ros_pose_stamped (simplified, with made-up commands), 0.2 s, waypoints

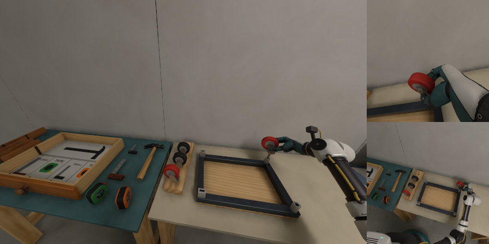R 602 -548 155, 44 63 -64, 82 -58 -1, 30, tips 15 25 124, 23 71 125, 6 71 125, -11 43 56, -22 41 51. Base. Camera 146 -18 573, 88 -11 -47, -12 -99 1
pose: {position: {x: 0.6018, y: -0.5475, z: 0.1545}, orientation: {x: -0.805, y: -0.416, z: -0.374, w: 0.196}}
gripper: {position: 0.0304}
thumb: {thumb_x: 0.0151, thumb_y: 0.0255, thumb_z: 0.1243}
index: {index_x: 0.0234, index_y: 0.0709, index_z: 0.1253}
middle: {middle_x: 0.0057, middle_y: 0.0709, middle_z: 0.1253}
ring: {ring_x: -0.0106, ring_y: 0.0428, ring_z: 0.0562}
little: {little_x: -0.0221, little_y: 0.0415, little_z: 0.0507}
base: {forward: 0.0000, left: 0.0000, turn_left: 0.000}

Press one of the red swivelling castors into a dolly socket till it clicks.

pose: {position: {x: 0.6016, y: -0.5475, z: 0.1462}, orientation: {x: -0.805, y: -0.416, z: -0.375, w: 0.197}}
gripper: {position: 0.0158}
thumb: {thumb_x: 0.0184, thumb_y: 0.0499, thumb_z: 0.1170}
index: {index_x: 0.0222, index_y: 0.0582, index_z: 0.1223}
middle: {middle_x: 0.0061, middle_y: 0.0587, middle_z: 0.1209}
ring: {ring_x: -0.0103, ring_y: 0.0427, ring_z: 0.0560}
little: {little_x: -0.0217, little_y: 0.0415, little_z: 0.0506}
base: {forward: -0.0001, left: 0.0001, turn_left: 0.000}
